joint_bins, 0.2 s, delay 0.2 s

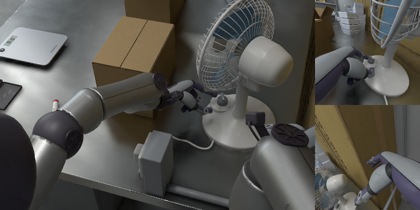R joints -14 -18 126 87 -46 -32, 414 -334 378, 81 16 -56, 28 -95 14, 106, tips 16 -12 136, 28 115 137, 6 116 138, -18 116 134. L joints -22 74 48 28 17 -4, 714 -148 58, -3 -66 -75, -99 13 -7, 3, tips 31 -52 133, 28 -115 137, 5 -28 84, -11 -24 77. Camera -117 -203 960, 67 16 -72, 18 -98 -5

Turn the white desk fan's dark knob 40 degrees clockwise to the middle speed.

128 128 128 128 128 128 255 128 128 128 128 128 128 128 128 128 128 128 128 126 134 117 118 131 140 8 128 128 128 128 128 128 128 128 128 128 128 128
